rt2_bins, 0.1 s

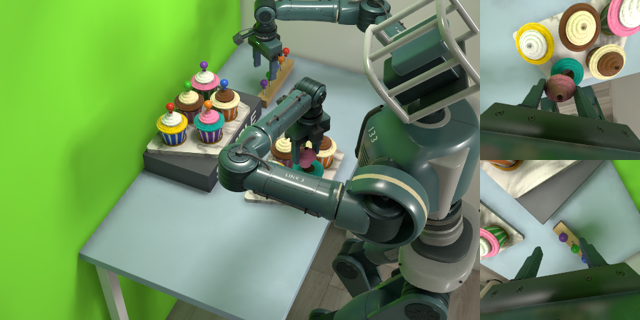R 550 -343 139, -1 1 -100, 86 -52 -1, 71. L 306 -47 148, 0 1 -100, -52 -86 -1, 55. Base. Camera -69 1121 1381, 30 -63 -72, -91 -42 -2

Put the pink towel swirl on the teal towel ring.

0 129 127 126 128 128 129 91 126 124 126 128 127 129 131 128 128 128
